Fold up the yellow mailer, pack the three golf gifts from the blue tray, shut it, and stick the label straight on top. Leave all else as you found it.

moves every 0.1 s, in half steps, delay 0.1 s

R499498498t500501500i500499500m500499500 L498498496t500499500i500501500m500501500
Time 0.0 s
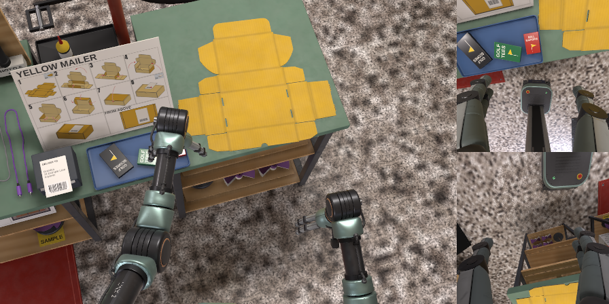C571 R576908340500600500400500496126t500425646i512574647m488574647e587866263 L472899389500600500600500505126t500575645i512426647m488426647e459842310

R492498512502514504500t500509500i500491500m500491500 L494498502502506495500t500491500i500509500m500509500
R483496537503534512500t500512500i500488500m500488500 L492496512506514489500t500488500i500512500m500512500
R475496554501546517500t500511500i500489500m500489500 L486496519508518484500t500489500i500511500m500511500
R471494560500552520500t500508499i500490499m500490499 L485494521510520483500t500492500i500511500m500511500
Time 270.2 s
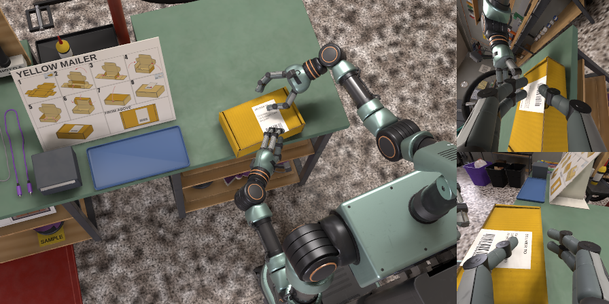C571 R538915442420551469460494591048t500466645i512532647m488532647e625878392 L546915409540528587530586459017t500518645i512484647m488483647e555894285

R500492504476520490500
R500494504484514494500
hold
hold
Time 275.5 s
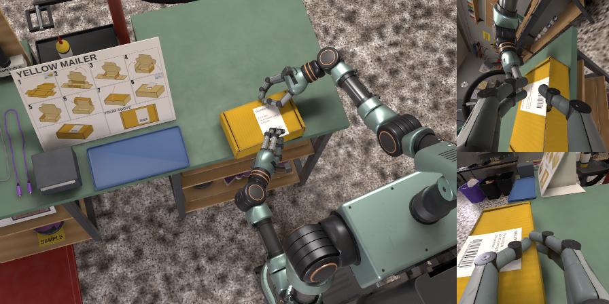C571 R537922444418550472471507596001t500490640i512503643m488513645e625876394 L547914408540528587529586459017t500518645i512484647m488483647e555893284

R506546489t500493505i500505503m500499501
Rt500491505
R506546493t500490505i500503501m500499500
Rt500490505
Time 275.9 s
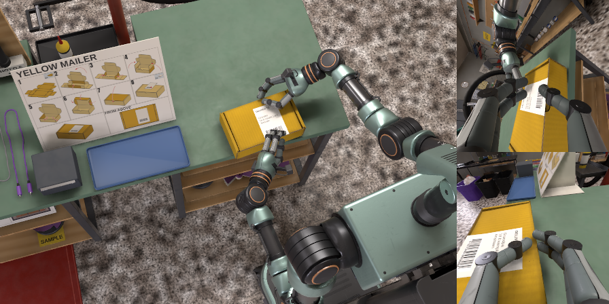C571 R537922444418550472472506596004t500490640i512508646m488514646e625876394 L547914407540528587529586459017t500518645i512484647m488483647e555893284

R505546491m500499500
hold
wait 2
R505534491
R505522491
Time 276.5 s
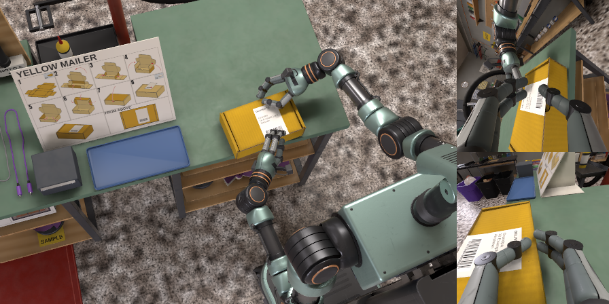C571 R537922444418550472472507596005t500489640i512509646m488514647e625876394 L547914407540528587529586459017t500518645i512484647m488483647e555893284

R503508492
R502494495t500488505i500513501m500509500
R501480493
R500468494t500495503i500508500m500504500
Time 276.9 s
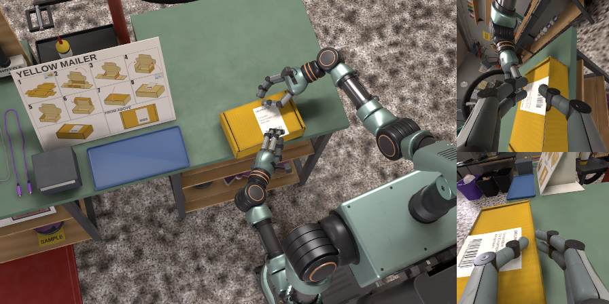C571 R537921444419552472472508596021t500480645i512517647m488519647e625878393 L546914408540528587530586459017t500518645i512484647m488483647e555894284

R500472496t500497501i500505500m500504500
Rt500498500m500502500
hold
hold
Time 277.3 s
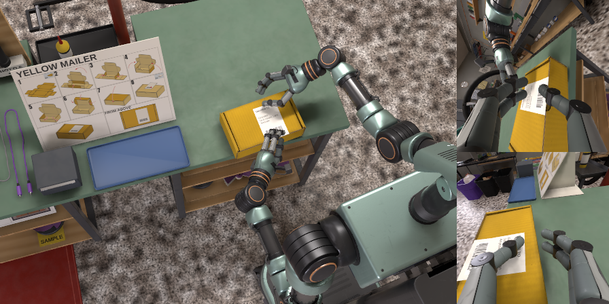C571 R537917444419552472472508596028t500477646i512522647m488522647e624878392 L547914408540528587530586459017t500518645i512484647m488483647e555893284

R511496495514486503500t500505500i500495500m500496500 L481528495500504500500t500504500i500495500m500496500
R520494492528474505500m500495500 L463550489500508500500t500508500i500491500m500492500
R524492490535468507500t500505500i500494500m500495500 L466540491
R525492487535468507500t500505500i500494500m500495500 Li500495500
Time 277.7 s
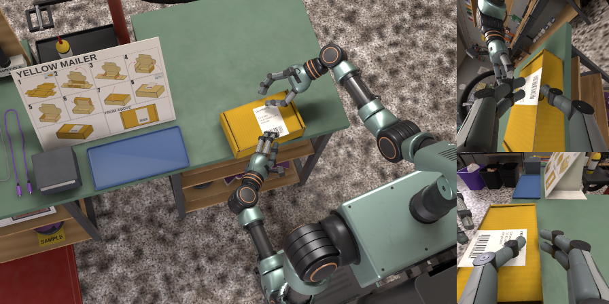C571 R540917442422555469458491590019t500481646i512517647m488518647e625878392 L541921407543528586528586457029t500524645i512477647m488477647e546893284

R528492488533468506500t500505500i500494500m500495500
R530494489533466506500t500505500i500494500m500495500 L506498498500500500500
R528492490531466507500t500505500m500495500
R528492488531466507500t500503499i500497499m500498499
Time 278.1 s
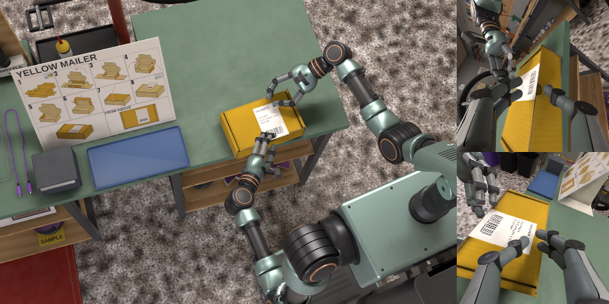C571 R546915440428559465439469573007t500487646i512511647m488513647e626879391 L541921407543528586528586458033t500526645i512475647m488476647e546893284

R528494488532466508500t500507497i500494498m500494498 L499500498
R528494490532464508500t500501500i500499500m500498500
R530494489529464507500
R530494489526466506500i500502501m500501501
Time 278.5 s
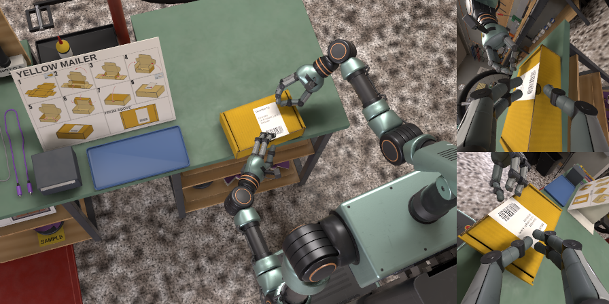C571 R551914438434564461426451546002t500490645i512508646m488510646e628880391 L541921407543528586528586458033t500526645i512475647m488476647e546893284

R520510492517480504500
R508526494507492501500i500501500
R503532497
R501530497
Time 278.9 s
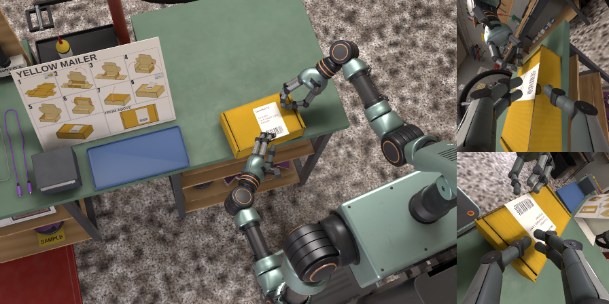C571 R554919437437566460423447534003t500489645i512509647m488510646e629881390 L541921407543528586528586458033t500526645i512475647m488476647e546893284

R502526499
R502528499t500498501
R502524499t500494503
Rt500492504
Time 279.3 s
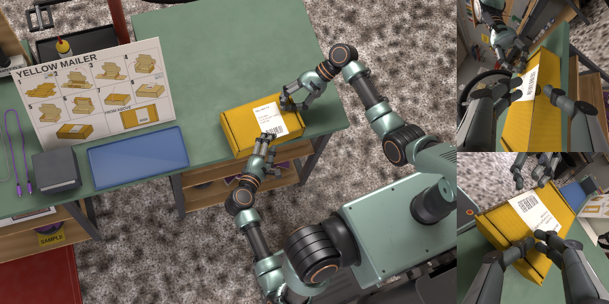C571 R554921437436565460423445534000t500496642i512510647m488511646e629881391 L542921406543528586528586458033t500526645i512475647m488476647e546893284

Rt500490504
Rt500488505m500498500
Rt500487506
Rt500486506
Rt500484506m500498501
Rt500483507 L500498500
Rt500482507m500498501
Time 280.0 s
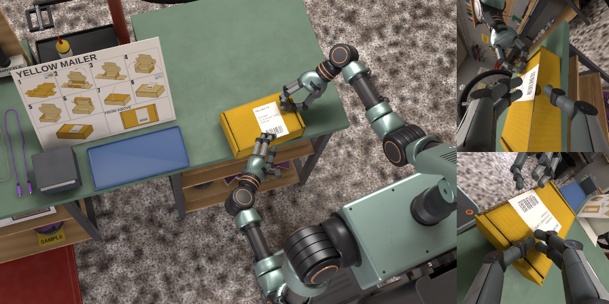C571 R554921437436565460423445534000t500495643i512510647m488510647e629881391 L541921406543528586528586458033t500526645i512475647m488476647e546893284

R500522500t500481507m500498500
Rt500480507
Rt500479507
Rt500478507 L497502508
Rt500476507 L494500518
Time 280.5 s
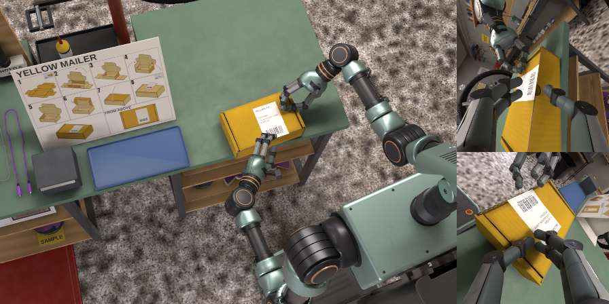C571 R554921437436565460423445534000t500494643i512510647m488510647e629881391 L541921406543528586528586458033t500526645i512475647m488476647e546893284

Rt500475507 L494500522
Rt500475507 L495498519
Rt500474507m500500499 L495498515
Rt500474507m500501500 L496496510
